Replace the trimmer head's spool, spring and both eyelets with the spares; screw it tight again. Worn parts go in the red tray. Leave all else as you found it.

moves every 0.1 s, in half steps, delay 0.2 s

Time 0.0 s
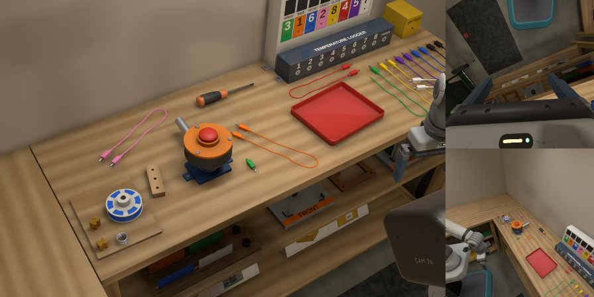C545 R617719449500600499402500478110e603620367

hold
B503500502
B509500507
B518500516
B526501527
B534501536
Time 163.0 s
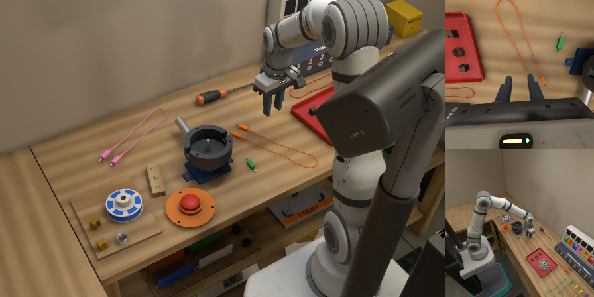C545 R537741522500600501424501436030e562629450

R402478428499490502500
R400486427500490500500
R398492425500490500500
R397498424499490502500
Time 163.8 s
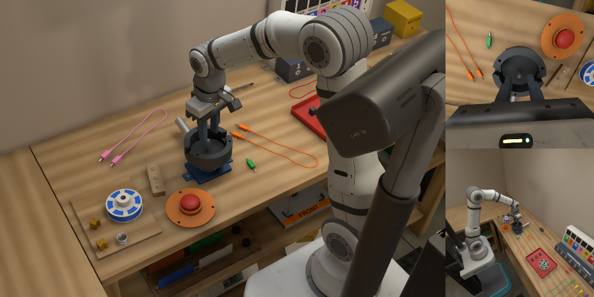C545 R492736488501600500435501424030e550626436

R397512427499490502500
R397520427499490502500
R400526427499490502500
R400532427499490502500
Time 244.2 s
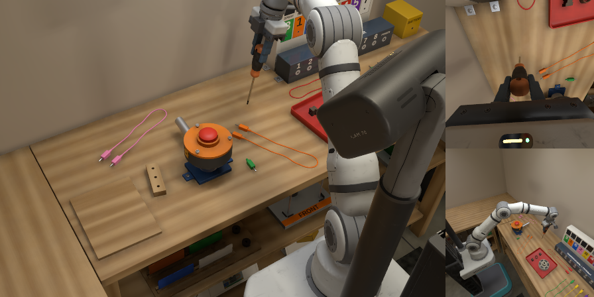C545 R531726563487599493551501414032e560648480

R484530492508500484500
R493532496
R498530499
hold
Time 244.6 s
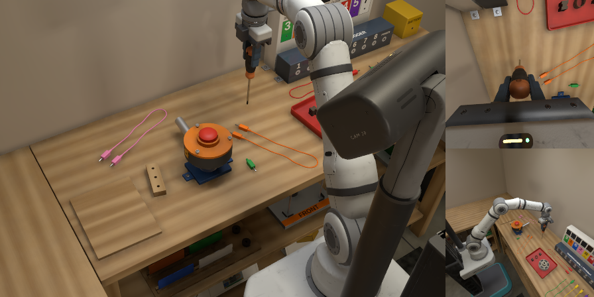C545 R527729561500600500551500414032e555646476

R499518502
hold
hold
R500506500500500500490
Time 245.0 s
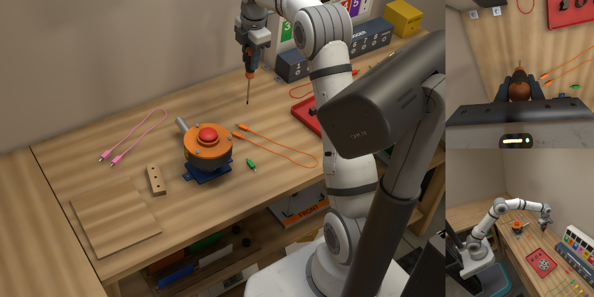C545 R527730561500600500551500414032e555647477

R500496500
R498476496499496502500
R495450489499488502500
R488422475500474500500
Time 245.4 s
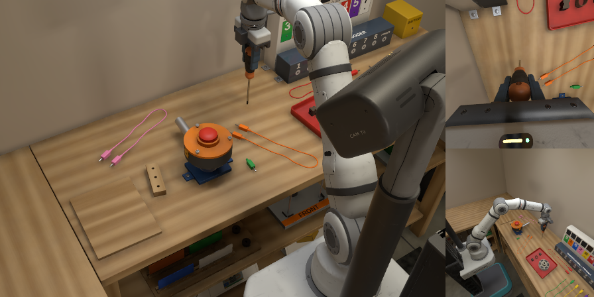C545 R527729561500600500552500414031e555646476

R478404464500462500500
R474394456500458500500
R473400451500456500500
R461424436500458500500
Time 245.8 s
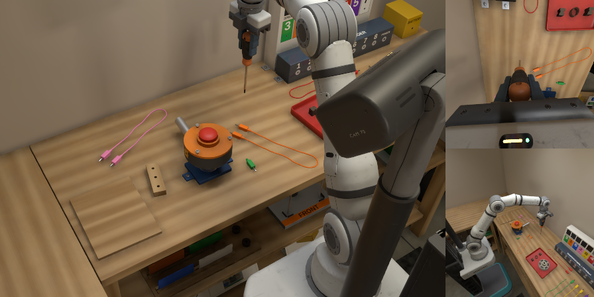C545 R523710554500600500571500429031e555640468

R450450419500462500500
R443470405500466500500
R440480398500468500500
R440484395498468499500
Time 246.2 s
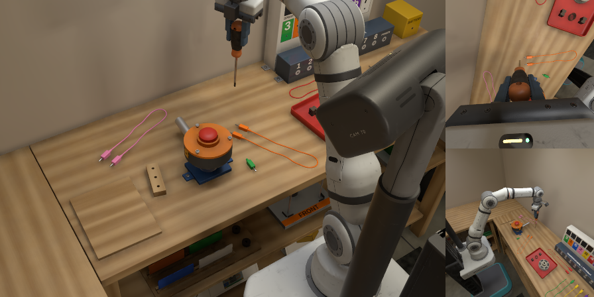C545 R513698538500600501588500452031e555632455

R440486398498468499500
R444492408499468502500
R451498417499468502500
R464510438500470500500
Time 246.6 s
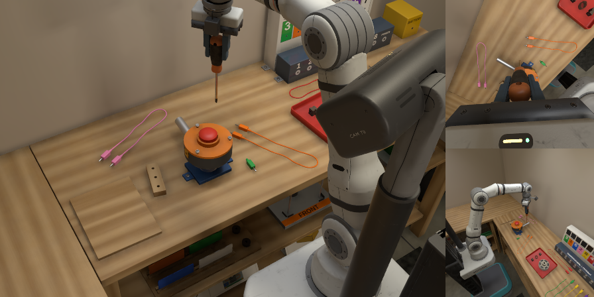C545 R501695517500600501597500475031e555627441

R475518457500474500500
R486518478499484502500
R496514492
hold
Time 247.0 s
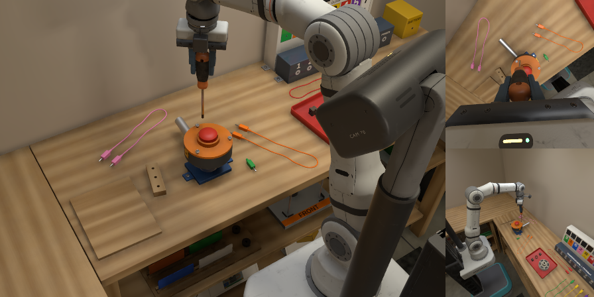C545 R495698507500600500600500493031e555625436

R500502500
hold
hold
R491504499
R482510498
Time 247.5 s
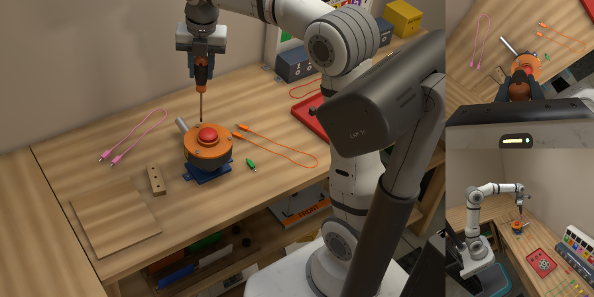C545 R495699506499600500600501493031e555625436

R484510499
R494506501
R500508500
R501512498500506500500
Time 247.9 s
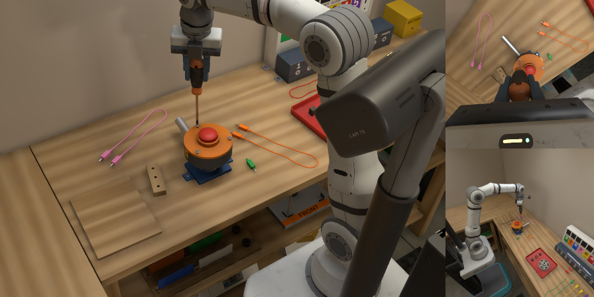C545 R492701506500600500600500493031e553626438

R500508500498544499500
R499506502500586500500
R499506502500610500500
R500508500500616500500
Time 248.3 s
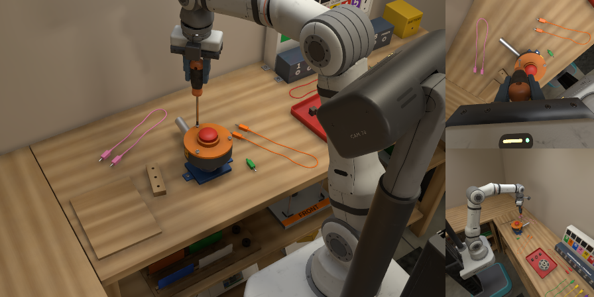C545 R492702506500600500593500463031e553626438

R500508500500618500500
R499508502499620502500
R499506502499620502500
R499506502500620500500
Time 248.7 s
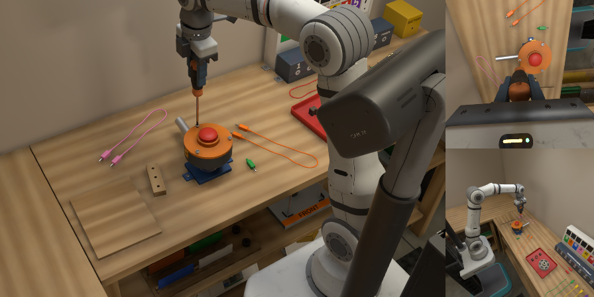C545 R492702506500600500533500405031e553626438

R499506502500620500500
R500506500499620502500
R500506500499620502500
R500506500500620500500
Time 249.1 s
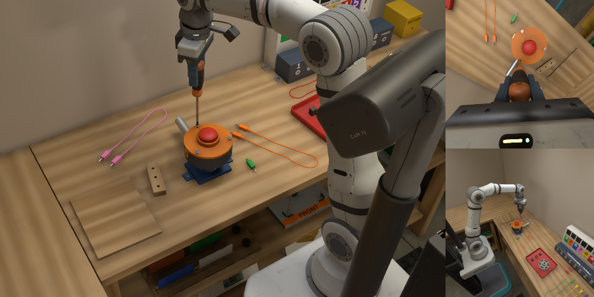C545 R493702506500600500440500420031e552626438

R499506502500618500500
R499506502499618502500
R500506500499620502500
R500506500502620501500
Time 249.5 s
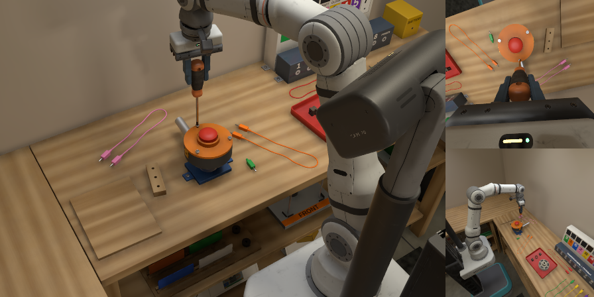C545 R492702506500600500401500483031e552626438

R500506500502620501500
R499506502500620500500
R501506503499620502500
R500506500500618500500
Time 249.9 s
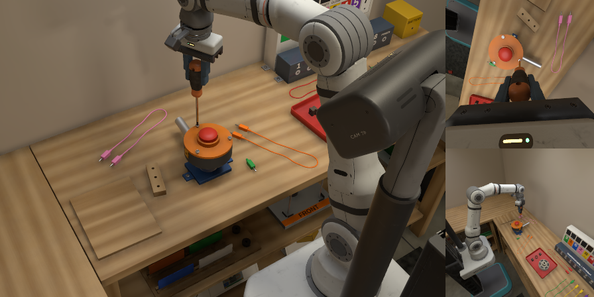C545 R492702506500600500424500565031e552626438

R500506500502616501500
R500506500500606500500
R500506500500566500500
R500506500500526500500
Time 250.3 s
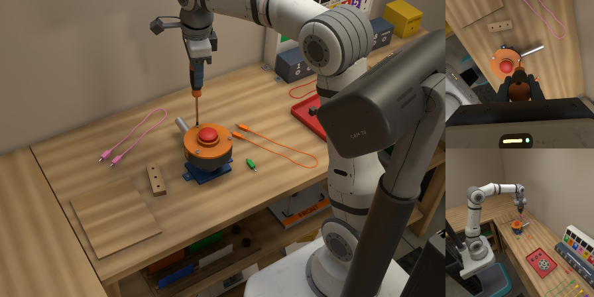C545 R493702506500600500496500600031e552626438

hold
hold
R499500502
R500494500500492500500
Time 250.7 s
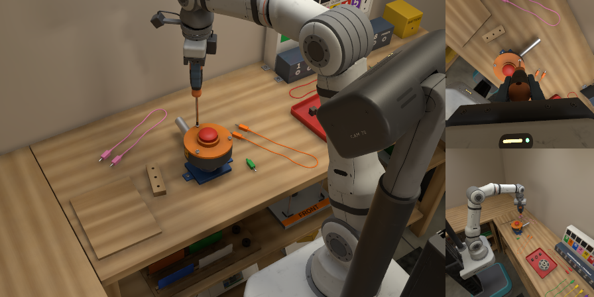C545 R493702506500600500508500600031e553626438

R500492500500454500500
R500490500502414501500
R500494500500392500500
R500498500501386498500
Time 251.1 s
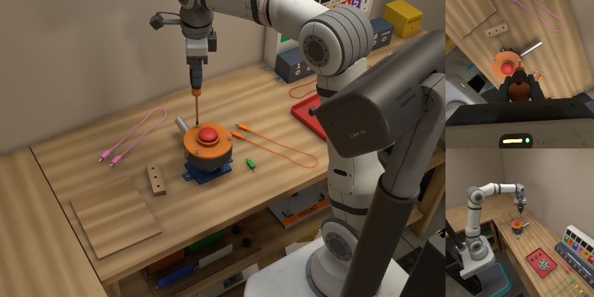C545 R492701506500600500475500597031e553626438

R500500500501382498500
R500500500500382500500
R500500500498382499500
R500500500499382497500
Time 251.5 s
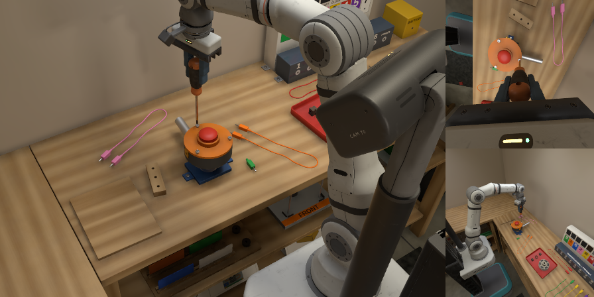C545 R492701506500600500411500545031e553626438

R500498500501382498500
R500498500500382500500
R500500500500382500500
R500500500500382500500
